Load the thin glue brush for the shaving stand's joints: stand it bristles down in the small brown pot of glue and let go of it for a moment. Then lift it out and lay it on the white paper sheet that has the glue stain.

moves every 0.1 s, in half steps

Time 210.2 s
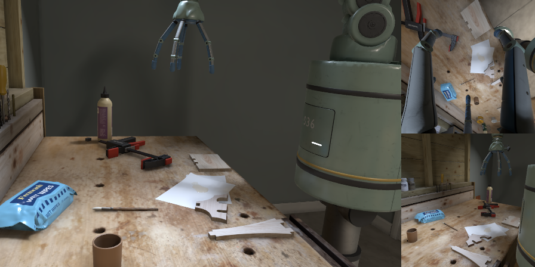C513 R490509518500600500528500404182t500400692i595469692m559581692r441581692l405469692e531401503

hold
R495506491500512503500t500506500i494502500m497495500r503495500l506502500
R492516478499532506500t500512500i489504500m493491500r507491500l511504500
R488526463496554508500t500511500i489504500m493491500r507491500l511504500
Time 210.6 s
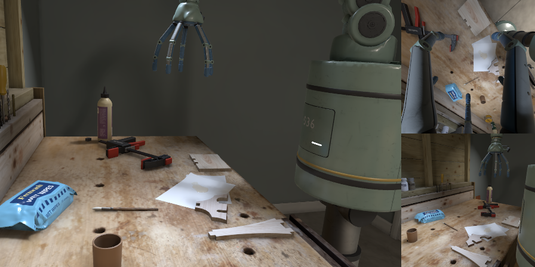C513 R489510516498600500517500402175t500406692i589471692m555576692r445576692l411471692e531401502

R483534451495570509500t500509500i490503500m494491500r506491500l510503500
R480542444493580514500t500506500i490503500m494491500r506491500l510503500
R480544441490584513500t500505500i490503500m494491500r506491500l510503500
R483544439487586513500t500505500i490503500m494491500r506491500l510503500
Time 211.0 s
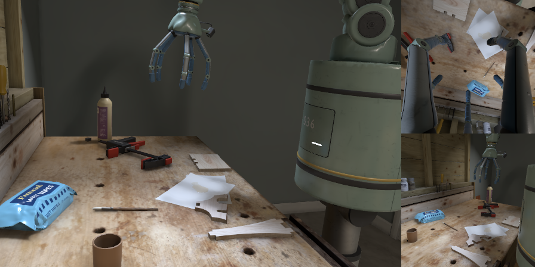C513 R484520503488599499455493411146t500417692i574476692m546563692r454563692l426476692e529404495

R479546440485586513500t500507500i490503500m494491500r506491500l510503500
R479548440483586514500t500508500i489503500m493491500r507491500l511503500
R479548440480586514500t500509500i489503500m493491500r507491500l511503500
R479548440477586513500t500509500i489503500m493491500r507491500l511503500
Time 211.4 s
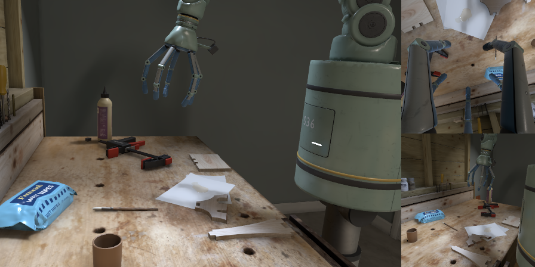C513 R479530490478597497412479457121t500428692i561480692m537552692r462552692l439480692e526409486

R479550440476584512500t500509500i489504500m493491500r507491500l511504500
R478550438473584512500t500509500i489504500m493491500r507491500l511504500
R479552437472584513500t500509500i489504500m493491500r507491500l511504500
R480554438470582511500t500510500i489504500m493490500r507490500l511504500
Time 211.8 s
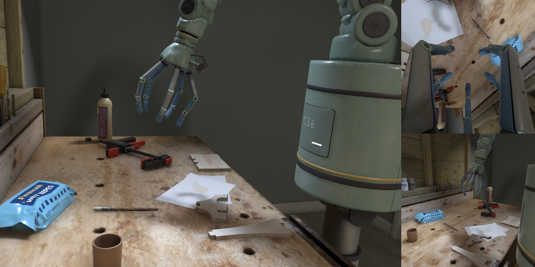C513 R474541477467594496407469521094t500440692i547485692m529540692r471540692l453485692e521417479

R478554438468580511500t500510500i488504500m493490500r507490500l512504500
R478558438465580511500t500510500i488504500m493490500r507490500l512504500
R480560438463580512500t500512500i488504500m493490500r507490500l512504500
R482564440462578510500t500512500i488504500m493490500r507490500l512504500
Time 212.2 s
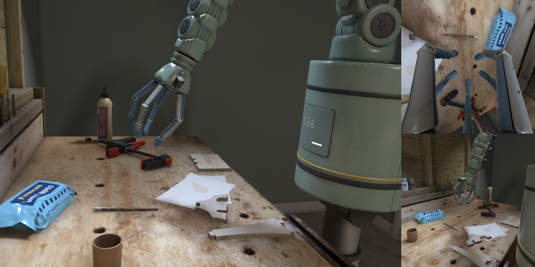C513 R468553465458591494437476574065t500454692i533489692m520528692r480528692l467489692e518431480

R480570438459578510500t500512500i494502500m497495500r503495500l505502500
R479576437458580511500t500513500i494502500m497495500r503495500l506502500e506610485
R481588436455584511500t500513500e506614457
R480592438455578511500t500505499i491503498m495493498r505493498l509503498e508608444
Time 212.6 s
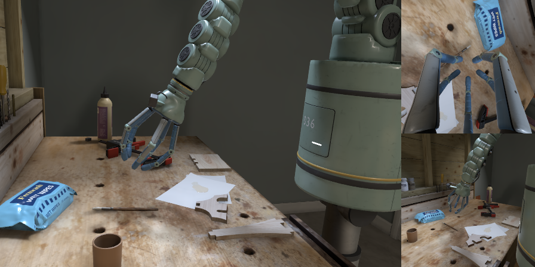C513 R463568452450586493488501599044t500470692i525492692m516522692r484522692l475492692e518451478

R487580456464558509500t500517494i474508490m483477490r517477490l526508490e504588442
R492562475475536508500t500504499i497501499m498497499r502497499l503501499e498562450
R496552483485522504500t500514497i489504496m492489496r508489496l512504496e496548454
R495534488493512504500t500494503i516495505m510513505r490513505l484495505e495530468
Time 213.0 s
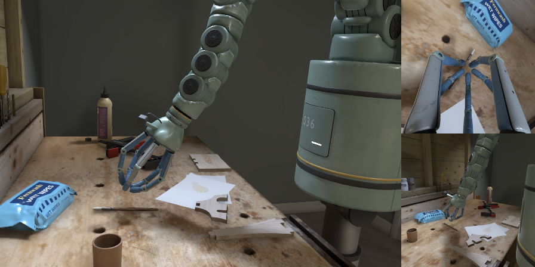C513 R461581446445583492512517598016t500482689i512496687m507510688r493510688l488496687e518465467

R499518496t500495502e493516482
Ri513496504l487496504e494506492
R499502498
hold
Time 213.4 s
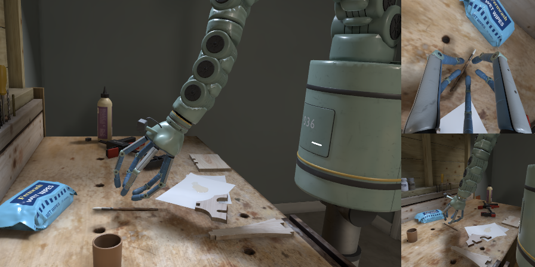C513 R461582446445583492513518598039t500474691i524492691m515521691r485521691l476492691e517467464

hold
hold
R503520503500502500500t500502499i496501499m498498499r502498499l504501499
R504540502t500507498i490503497m495493497r505493497l510503497e484530474
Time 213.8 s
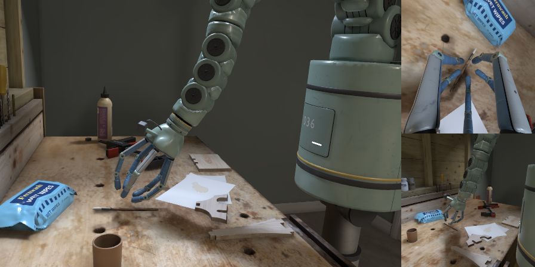C513 R461585446444583492513518597037t500475691i523493691m514520691r486520691l477493691e517469463

R506542501t500499500i499500500m500501500r500501500l501500500e478532474
R507536499502502499500t500503500i497501499m498497500r502497500l504501499e487528475
R508526501t500499501i502499502m502502502r498502502l498499502e493520482
R511524501500500500500t500503501i499500501m499498501r501498501l501500501e498520491
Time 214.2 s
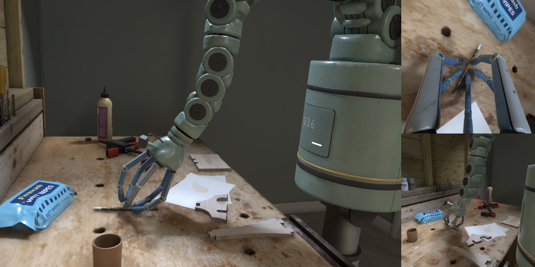C513 R463591446445583493514517597031t500478691i519494690m513518690r487517690l481494690e514475458

R507514502t500499501i501500501m500501501r500501501l499500501
Rt500505499i493502498m496494498r503496499l505501499
Rt500510497i487504496m492489496r505493498l509503497
Rt500511496i486505495m491488495r506492497l511503496
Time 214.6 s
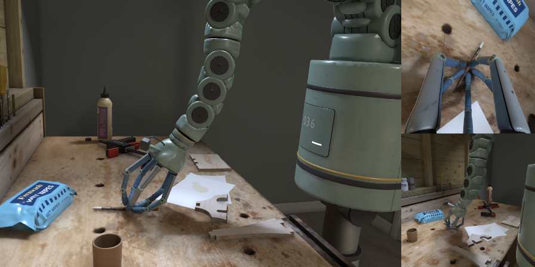C513 R464593447445583493514517597016t500485689i511496689m508510688r492511689l487496689e514476458

Rt500508497i490503496m493491496r506492497l510503496
R499500498t500505499i494502498m496494498r506492497l510503497
Rm497496499
Rl509503497
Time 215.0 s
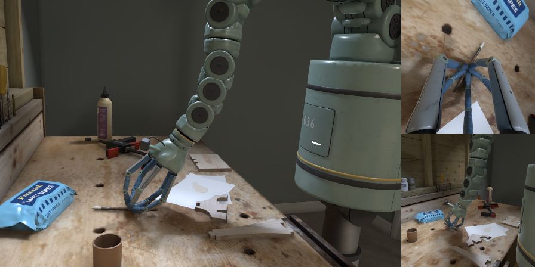C513 R464593446445583493514517597008t500490688i507498687m505506687r493510689l489496689e514476458

Rt500498501i500500501m500500501r502497499l504501499
Rt500495502i505499502m503504502r500500501l500500501
Rt500497502i502499502m501502502r501498501l502501501
Rt500503499i496501499m497496499r505494498l508503498
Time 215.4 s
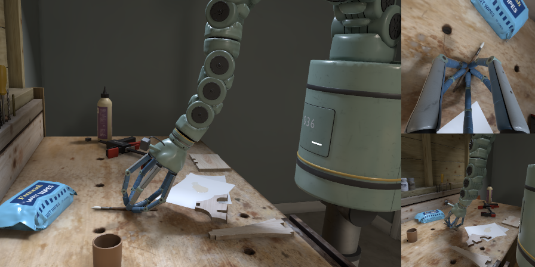C513 R464593446445583493514517597013t500487690i510497689m507509690r492511690l488496690e514476458

Rt500508497i490503496m494492496r508490495l513504495
Rt500508497i490503496m494492496r508489495l513504495
hold
R500502500t500498501i501500501m501502501r502498500l503501499
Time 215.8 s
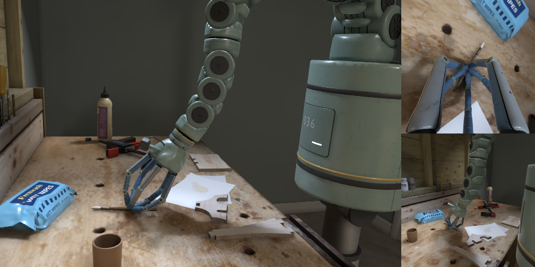C513 R464593446445583493514517597006t500492688i507498688m504506688r493510689l490497690e514476458

Ri502499501
Rm501501501
Rt500502500i498501499m498497499r504495498l506502498
Rt500506498i491503496m494492496r508489495l512504495
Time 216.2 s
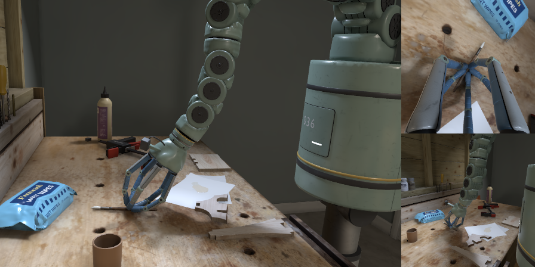C513 R464593446444583493514517597009t500490689i508497689m505507689r492510690l489497690e514476458

Rt500507498i490503496m494492496l513504495
hold
Rt500498501i500500501m501501501r502497500l504501500
Rt500497501i501500501r502497499l504501499
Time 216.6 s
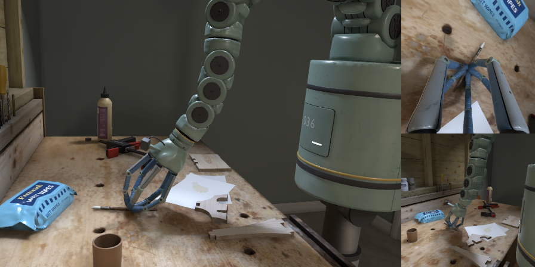C513 R464593446444583493514517597008t500491690i508497689m505506689r493510690l490497690e514476458

Ri501500500
Rt500503499i496501498m497496498r505493497l507502497
Rt500508497i490503496m494492496r508489495l513504495
Ri489504496m494491496r509488495l514505495
